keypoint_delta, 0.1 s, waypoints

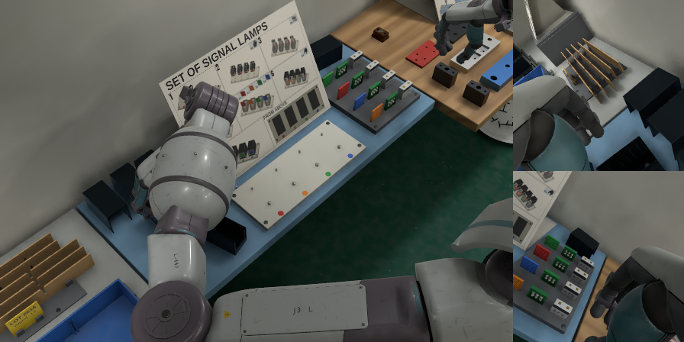R 477 984 1152, 0 100 0, -70 0 71, 24, tips 22 36 153, 29 81 154, 6 81 154. L -194 1057 771, 0 100 0, 83 0 56, 55, tips 21 -20 153, 30 -96 154, 6 -96 154. Base. Camera 1173, 0 78 62, 100 0 0

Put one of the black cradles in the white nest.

R499499499504500499497500504t500498500i500501500m500501500 L499512505500501508499501494t500500500i500500500m500500500 B500500500
